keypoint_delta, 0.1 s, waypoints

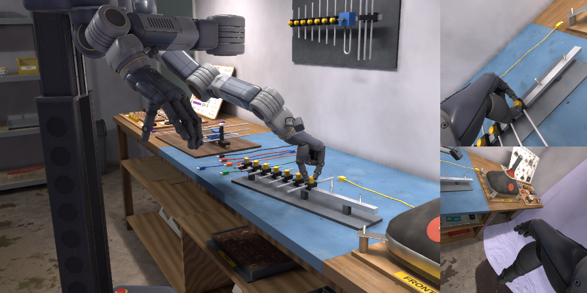R -102 188 821, 0 100 0, 91 0 -42, 96, tips 15 -12 123, 21 106 124, 4 106 125, -13 107 122, -28 104 102. L 229 371 1116, 4 100 2, -93 4 -37, 3, tips 15 -33 124, 16 -58 126, 6 -44 65, -10 -41 57, -21 -40 52. Base. Camera 452, -1 24 97, 100 4 0

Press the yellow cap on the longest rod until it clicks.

R500500499 L500498500496499498505499501t500502500i499499500m500500501r500500501l500500501 B500500500
